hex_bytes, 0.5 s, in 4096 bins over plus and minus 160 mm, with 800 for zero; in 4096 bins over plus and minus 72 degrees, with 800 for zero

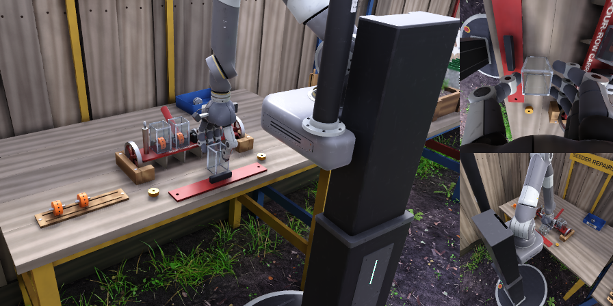R -9 639 1212, 0 100 0, -59 0 81, 56, tips 0 -40 176, 30 39 178, 0 39 178, -30 39 178. Base. Camera 719, 2 47 88, 100 -4 0

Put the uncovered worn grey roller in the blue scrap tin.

8027FF5E38008008009F98007F17FF800800800800800800800800800800800800
